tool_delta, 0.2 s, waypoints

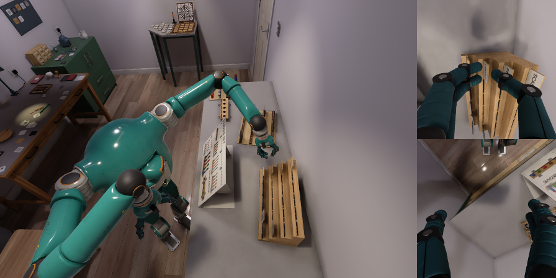R -232 675 247, 0 100 0, 61 0 79, 126, tips 0 -75 146, 12 74 147, -12 74 147. L 245 879 629, 32 94 -7, 92 -33 -19, 14, tips 0 16 146, 12 -15 147, -12 -15 147. Base. Camera 1041, -6 76 65, 100 8 0

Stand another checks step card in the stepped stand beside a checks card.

R500500500 L554494503499499500500t500500499i500500500m500500500 B500500500
